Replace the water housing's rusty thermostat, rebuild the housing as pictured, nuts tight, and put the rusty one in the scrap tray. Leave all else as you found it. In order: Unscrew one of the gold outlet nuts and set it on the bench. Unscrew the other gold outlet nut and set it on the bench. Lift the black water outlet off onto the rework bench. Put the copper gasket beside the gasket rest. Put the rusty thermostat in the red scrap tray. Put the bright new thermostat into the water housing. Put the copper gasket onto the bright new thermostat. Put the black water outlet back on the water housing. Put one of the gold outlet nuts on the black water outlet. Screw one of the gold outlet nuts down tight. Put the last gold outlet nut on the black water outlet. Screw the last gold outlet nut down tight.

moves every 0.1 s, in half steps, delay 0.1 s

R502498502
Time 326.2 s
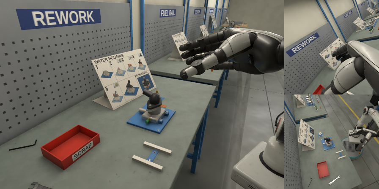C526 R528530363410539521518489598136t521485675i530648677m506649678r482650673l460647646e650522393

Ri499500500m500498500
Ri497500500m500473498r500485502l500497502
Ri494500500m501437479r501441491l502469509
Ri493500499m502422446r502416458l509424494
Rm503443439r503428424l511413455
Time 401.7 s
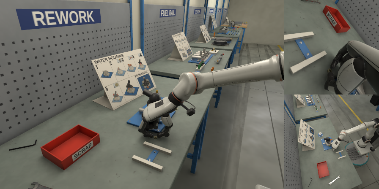C526 R513630412501600509400500505006t524547655i525584657m509563593r486559582l469558575e624534350

Rm500498506r500500506l501499505
R502488500m500499504r500500504l500500504
R502474500i500501500m499500503r500500503l501500502
R506456499499508504500t500494500i499506500r500500503l500500502
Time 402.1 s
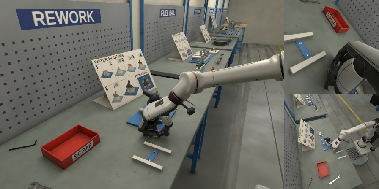C526 R514627412500600509400500505004t524547655i525586657m509560602r486557590l469557581e625534350

R511444496494518509500i499507500m500501502r500500503l501500502
R518438493491526515500t500494500m500501502l500499502
R522438492490534519500
R524438492490536520500r500500501l501499501
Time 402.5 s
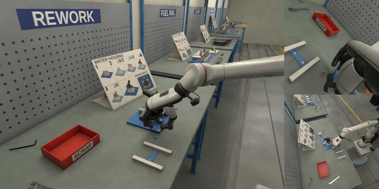C526 R516615411491600504404490524015t524541655i524593657m509561605r486557593l469556584e634534342

R526438491488538522500
R522450492489532516500
R515462495494522511500
R507478497497512506500
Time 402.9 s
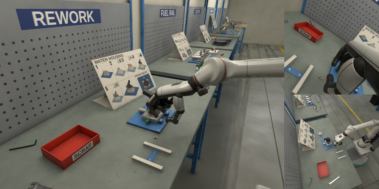C526 R520603409477597500414480548015t524540655i524593657m509562605r486557594l470555584e645535334

R504492499
R502500500500500500500
hold
hold
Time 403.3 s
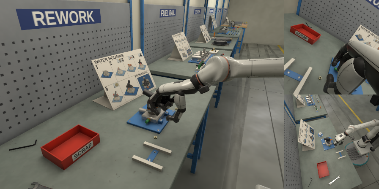C526 R520602409476597500416480550015t524540655i524593657m509562605r486557594l470555584e646535333

hold
hold
R500500500
hold
R500500500
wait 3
Rt500494508i498508510
Rt500478519i497527520
Rt500463522i496545519
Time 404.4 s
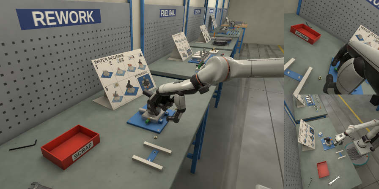C526 R520603409476597500415480549021t524537659i523598663m509562605r486557594l470555584e646535333

Rt499457513i500540509
Rt498466502i501527499
Rt498482498
Rt498491498
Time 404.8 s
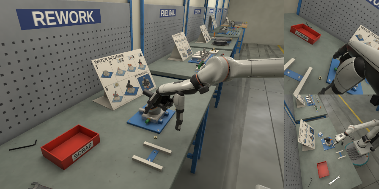C526 R520603409476597500415480549093t523490677i521646677m509562605r486557594l470555584e646535333

hold
hold
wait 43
R505492507497508504500t500505502i500489502
R510486514494518509500t500511502i500483502
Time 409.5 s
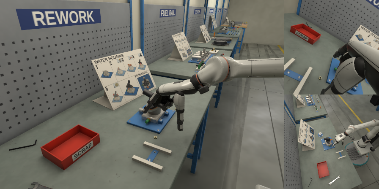C526 R520602409475597499417479551097t521485675i521646677m509562605r486557594l470555584e646535333

R515480519493524513500t500513501i500484501
R516480521493528515500t500512501i500489500
R516478523491528517500t500507500i500490500
R516478521491528515500i500489500
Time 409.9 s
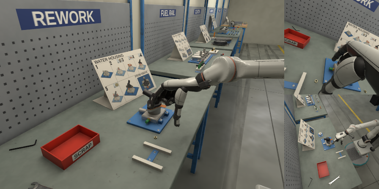C526 R523598413466594499429475566074t522500679i522628678m509562605r486557594l470555584e649536330

R516478523493528515500t500501498i500489500
R516480523493530515500t500507499i500489499
R516482523493530515500t500511500i500489500
R514484521493528515500t500511500i500495500
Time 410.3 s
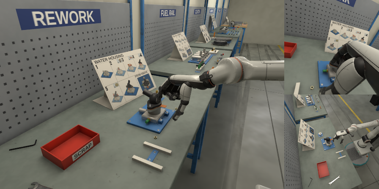C526 R525593418454589501449473581061t522505677i522613678m509562605r486557594l470555584e653537326

R514486523491530515500t500512500i500496500
R514488525491530515500t500511500
R512490525493530515500t500511500
R512494525493530513500t500501500i500497500
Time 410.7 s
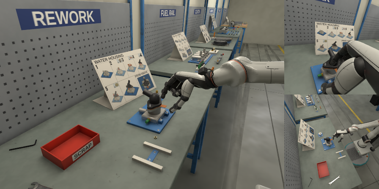C526 R528590424443582507474474593043t522521677i522608678m509562605r486557594l470555584e655538325

R510496524491530515500t500503500i500493500m500500497r500501497l500500498
R509498526491530515500t500503500i499500500m500500501r500501500l500500501
R507500526493530515500i500499500m500500501l500500501
R506502523493528515500i500504500r500500502
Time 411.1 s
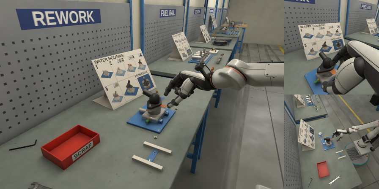C526 R529589429437576513496479598038t522524677i521605678m509561604r486558593l470555584e656538325

R505504525493528515500
R505506527491530515500
R503508525491530515500
R503506525493530515500
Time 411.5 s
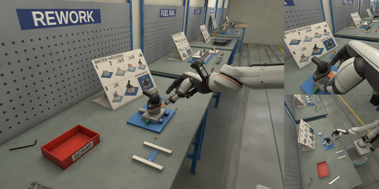C526 R530590436432569524522488597038t522525677i522608678m509562606r486557594l470555585e653537329

R503506525493530515500
R504506523493528515500
R504508521493524513500
R503506517494520511500
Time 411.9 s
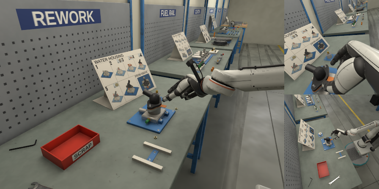C526 R531591441430563534542497591038t522525677i522608678m509562606r486557594l470555585e649536333

R500504510497512507500
R499500504500504502500
hold
hold
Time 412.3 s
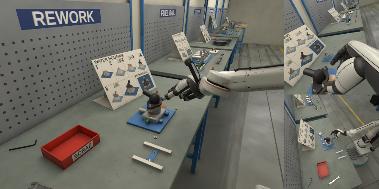C526 R531591443430561537547500588038t522525677i522608678m509562606r486557594l470555585e648535334

R491506504
R480512508
R467518514
R460520517
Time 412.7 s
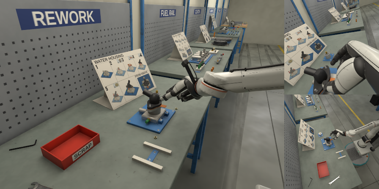C526 R528593444430561537547500588038t522525677i522608678m509562606r486557594l470555585e645535336

R464520516
R473516513500502500500
R480512510
R482512509
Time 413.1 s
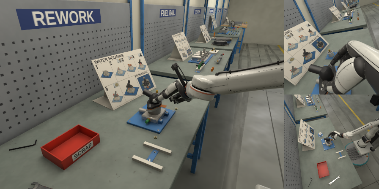C526 R520598448431562537548500588038t522525677i522608678m509562606r486557594l470555585e636534342

R484512509
R486512508
hold
R498502500
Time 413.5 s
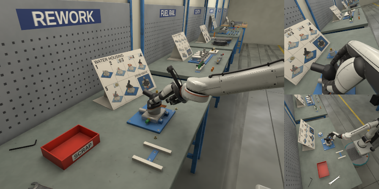C526 R517600449431562538548500588035t522527677i522606678m509562606r486557594l470555585e632534344

Rt499497500
Rt499502500i499499500
Rt499505500i499496500
hold
Rt500504500i500496500
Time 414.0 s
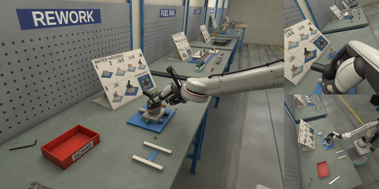C526 R516601449431562538548500588030t521531677i521604678m509561605r486557594l470555585e632534344

R502498500t500504500i500496500
Rt500499500i500501500
Rt501508499i501492499m500500498r500500498l500500498
Rt502518496i502483497m500500495r500500496l501500496
Rt502525494i503476495r500500496
Rm500500495r500500496l501501496
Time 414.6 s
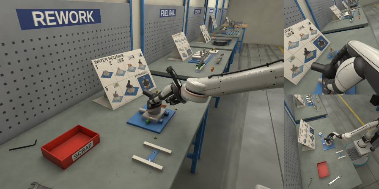C526 R516601449431562538548500588026t521534676i522601678m509562601r486557591l470555582e632534344

Rt502525494i503476494m500500495r500500496l501501496
Rr500500496
Rm500500496r500501496l500501497
R502496500m500500496r500501496l500501497
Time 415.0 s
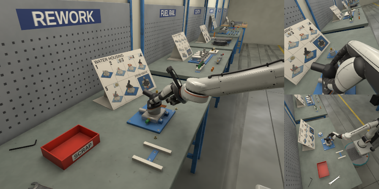C526 R517601449431562537548500588026t521534676i522601678m509562596r486557587l470556578e632534344

R502486500
R502474500m500500496r499501496l500501497
R502466500
R502462500m500501497r499501497l500501498
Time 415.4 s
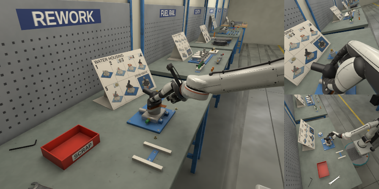C526 R517597449431562538548500588026t521534676i522601678m509562592r486558582l470558574e633534343

R502458500
R505458505m500502498r500502498l500501499
R526470525500506500500
R550486548500514502500
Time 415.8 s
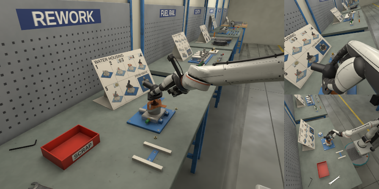C526 R518588450431562538548500588027t521534676i522601678m509563589r486560580l469559573e635534342

R567498564500518502500
R574504571500520500500
R577508574500522500500
R576508574502522500500
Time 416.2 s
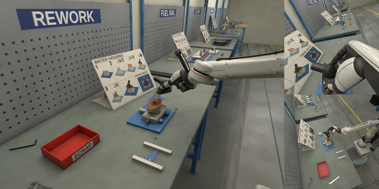C526 R535589467437562547561501579027t521534676i522601678m509564589r486560579l469559572e634534343

R574506573502524500500
R576508574500524500500
R574508571500522500500
R574512571500522500500
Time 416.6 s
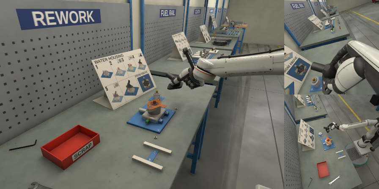C526 R549590482444562556571502570027t521534676i522601678m509564589r486560579l469559572e631534345

R568522572502522500500
R564540569502520498500
R553560561502514498500
R539576550502510500500
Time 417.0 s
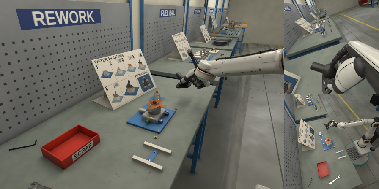C526 R564597498452562563580501560027t521534676i522601678m509564589r486560579l469559572e627534352

R529588538
R519586528
R511568516
R506548509
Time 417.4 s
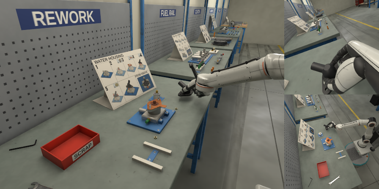C526 R570617507454561564582502557027t521534676i522601678m509564589r486560579l469559572e621537364

R504532503
R500522500
R500510498
hold
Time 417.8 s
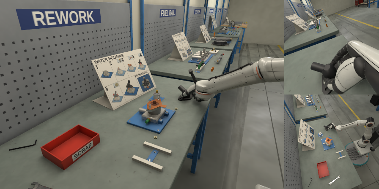C526 R570622508454561564582501557027t521534676i522601678m509564589r486560579l469559572e620538366

R500500498
hold
Rt502519496i502482496
Rt501507499i501494499
Rt500499500i500501500
Rt500499500i500501500
Rt500498500i500502500
Rt500498500i500502500
Rt500493500i500505500m500499503r500499502l500499502
Ri500505500m500499508r500496504l500500504
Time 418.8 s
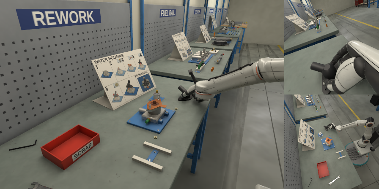C526 R570623508454561564582501557031t521531677i522604678m509564589r486560579l469559572e620538367

Ri499503500m500497511r500498509l500499505
Rm500498510r500499506l501497508
R502496498i500499500m500500508r500500504
R505488493m500501505r500500503l501499503
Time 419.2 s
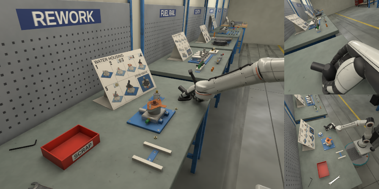C526 R570623508454561564582501557038t521525677i521608678m509561599r486557587l469558578e620538367

R509474485m500501504r500500503l501500502
R515458476r500500503l501500502
R516450470r500500503
R509446465r500500503l500499502
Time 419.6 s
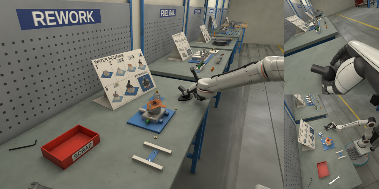C526 R572617505454561565582501557039t521525677i522608678m509562605r486557591l470556583e623536362

R500440459
R490438455
R484440456
R484454464l501500500
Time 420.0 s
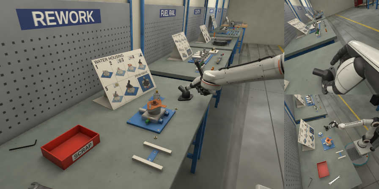C526 R572603495454561565582501557039t521525677i522608678m509562605r486557593l469555585e629534349

R488470477
R494486491
hold
R500498498
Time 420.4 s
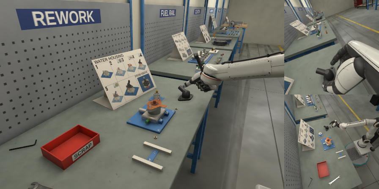C526 R570598491455561565582501557039t521525677i522608678m509562605r486557593l470555585e631534347

hold
hold
Rt500496501i499506501
Rt500484502i499519502
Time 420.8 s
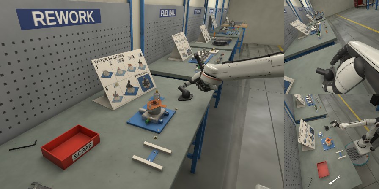C526 R570598491454561564582501557040t521524677i521609678m509562605r486557593l470555585e631534347

Rt501473501i500528501
Rt501470499i501533497
Rt500474497
hold
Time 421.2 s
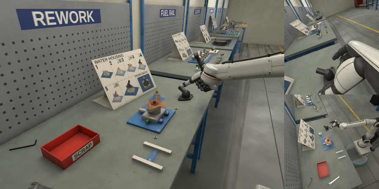C526 R570598491454561564582501557086t522494678i521642678m509562605r486557593l470555585e631534347

Ri500503499
hold
Rt500503501i500498501
R495496493496498497500t500511502i500488502
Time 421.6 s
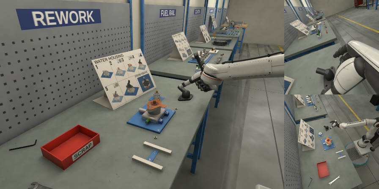C526 R570598491454561564582501557099t521485675i522648676m509562605r486557593l470555585e631534347

R487492483493496493500t500516502i500482502
R478488475490494488500t500513501
R475486471489492486500t500509499i500490499
R473486468487490485500t500508499i500490499
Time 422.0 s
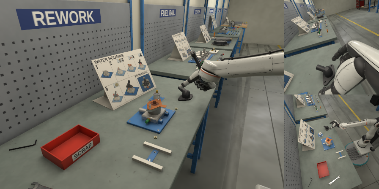C526 R567596487457568559580499560074t521500677i522630678m509562606r486557593l470555585e631534346

R474486466485490485500t500510500i500489500
R472486468485490485500t500512500i500487499
R472486468486488487500t500512500i500487492
R473488468486488487500t500509499i500488486
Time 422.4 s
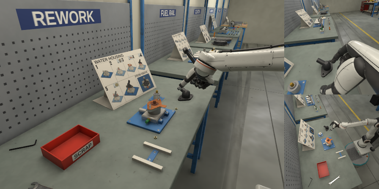C526 R561594479461578549575496566054t521513677i522615677m509562606r486557593l470555585e631534346

R473488468487490485500t500508495i501488481
R470490468487490485500t500509488i502489487
R470492468485490485500t501510483i502490493
R469494470485490485500t500505489i501492498
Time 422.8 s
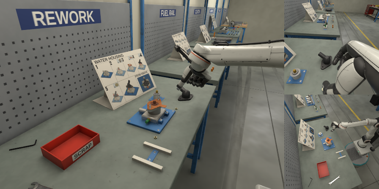C526 R555592471467587538570495571033t522525669i523599657m509562606r486557593l470555585e629534347

R469494470486490487500t501506489
R467498469486490487500t501509494
R466500467487490485500t502511495
R463502469487490485500t500497503
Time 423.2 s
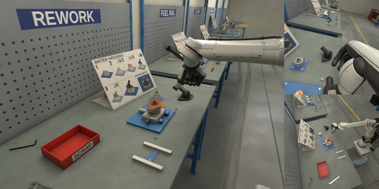C526 R547592462477594525563495577019t523537655i524593656m509562605r486557593l470555585e624534351

R463504469486490487500t500499501i501495498m500500498r500500498l500501498
R463508469486490487500t500501499i500499500m499500500r500500501l500501500
R463510469486490487500t501503496i500501499m499500500r499500500
R463512470486490487500t501511496i501494498m500500497r500500498l500500498
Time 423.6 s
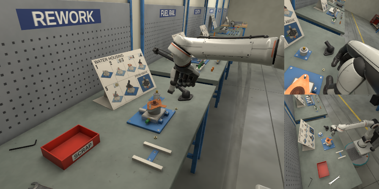C526 R540593456484598516558496581018t523537656i525590656m509562604r486557593l470556584e619535354

R463514470488490488500t501503499i500499500m500500501r500499500l500499500
R463516470488492488500t501506499i501495499m500500498r500500498l501500498
R463516470488492488500t500498502i499504502m500500503r500500502l501500502
R466514473490492490500
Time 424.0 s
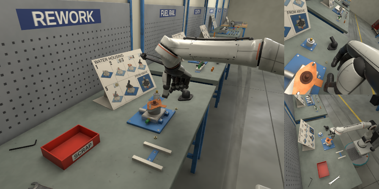C526 R532597449494600506552498585010t525543653i525588655m509561603r486557592l470556583e611538358

R472510478489494492500t500498501
R483506484493496495500
hold
R502498498
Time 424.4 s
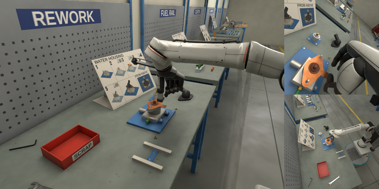C526 R527599444500600500549500587014t525541655i525592657m509561606r486557594l470556585e604540360

hold
hold
R502512500
R504528499
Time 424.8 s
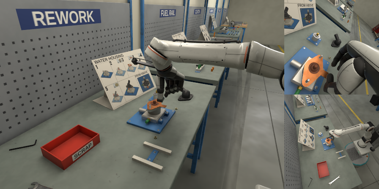C526 R527599444500600500549500587014t525542655i525592657m509561606r486557594l470556585e604540360

R504538499500498500500
R504538499
R504532499
R504522499
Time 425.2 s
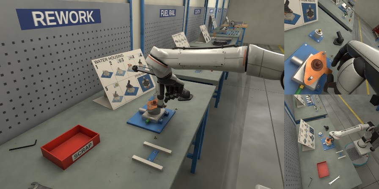C526 R527608444500600500548500588014t525541655i525592657m509561606r486557594l470556585e605540360

R502508498
R502500498
hold
Rt500504500i500497500
Rt500507500i501495500
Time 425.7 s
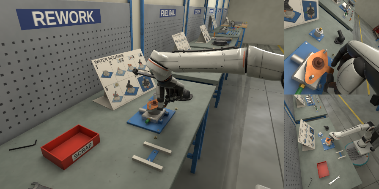C526 R527610444500600500548500588014t525542655i525592657m509561606r486557594l470556585e605540360

Rt500506500
Rt500499500i501495500
Ri500495500
Ri500495500
